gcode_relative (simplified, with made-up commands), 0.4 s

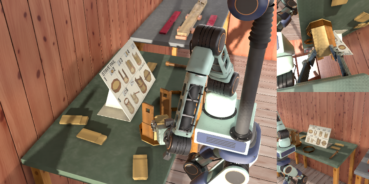R 225 211 981, 45 -78 -43, 87 50 0, 57. Base. Camera -91 1204 1856, 32 -76 -57, -93 -37 -3

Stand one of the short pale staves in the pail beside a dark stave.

G91 G1 X10.4 Y-20.5 Z-4.9 A-0.3 B0.3 C0.5 S47.7
